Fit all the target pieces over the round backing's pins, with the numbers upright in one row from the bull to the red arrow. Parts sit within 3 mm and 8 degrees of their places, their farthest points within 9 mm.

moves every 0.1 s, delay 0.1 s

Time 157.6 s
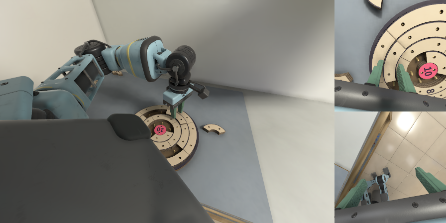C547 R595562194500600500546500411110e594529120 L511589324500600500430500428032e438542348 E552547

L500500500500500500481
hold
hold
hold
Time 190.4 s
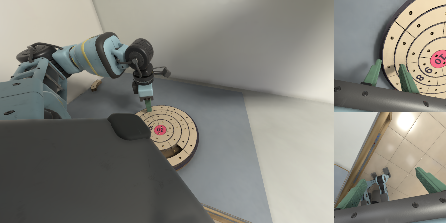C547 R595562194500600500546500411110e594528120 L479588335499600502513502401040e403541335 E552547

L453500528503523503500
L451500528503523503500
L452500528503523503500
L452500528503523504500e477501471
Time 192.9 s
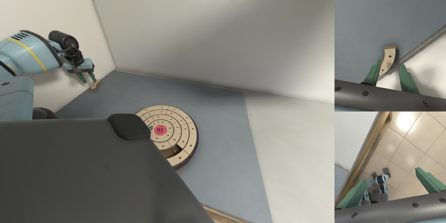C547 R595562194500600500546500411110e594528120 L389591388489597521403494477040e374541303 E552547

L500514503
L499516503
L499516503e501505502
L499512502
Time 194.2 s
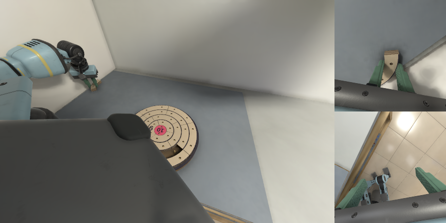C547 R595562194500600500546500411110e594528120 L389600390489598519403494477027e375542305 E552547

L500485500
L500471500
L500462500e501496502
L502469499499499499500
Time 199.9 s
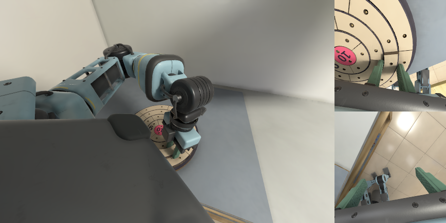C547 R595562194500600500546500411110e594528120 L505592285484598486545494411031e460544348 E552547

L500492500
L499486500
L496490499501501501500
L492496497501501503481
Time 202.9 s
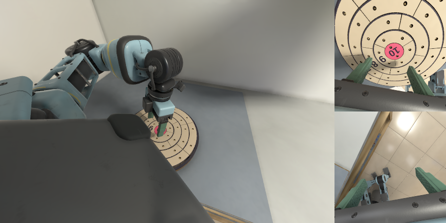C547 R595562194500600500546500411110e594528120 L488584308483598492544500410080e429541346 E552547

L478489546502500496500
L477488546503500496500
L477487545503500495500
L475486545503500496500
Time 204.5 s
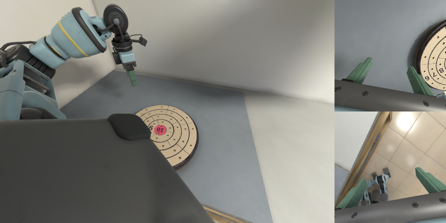C547 R595562194500600500546500411110e594528120 L461571359500600500544500410080e395540329 E552547

hold
hold
hold
hold
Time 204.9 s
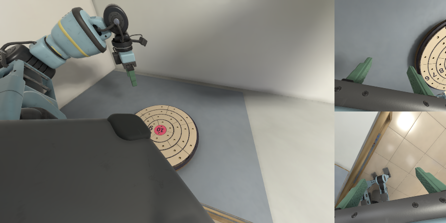C547 R595562194500600500546500411110e594528120 L461571359500600500544500410080e395540329 E552547

done
